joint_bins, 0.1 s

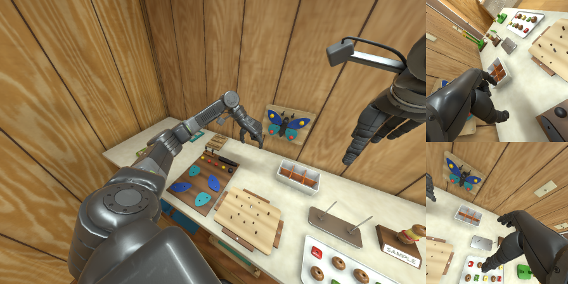R joints 119 13 -81 95 -98 97 -99, 435 32 391, 0 0 -100, 100 0 0, 96, tips 15 -12 123, 21 106 124, 4 106 125, -13 107 122, -28 104 102. L joints 58 52 -35 80 96 -83 -64, 529 319 176, 21 -3 -98, -20 98 -7, 45, tips 16 -7 124, 15 -89 125, 6 -44 74, -10 -40 66, -21 -39 59. Torso joints 341. Base. Head 47 38. Camera 58 65 586, 53 58 -62, 73 -68 -1

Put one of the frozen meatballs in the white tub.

128 128 128 128 128 128 128 255 128 128 128 128 128 128 128 128 128 128 128 128 128 128 128 116 140 134 133 136 130 123 74 128 127 128 128 129 128 128 128 128 128 128 128 128 128 128 128 128 128 128 128 128
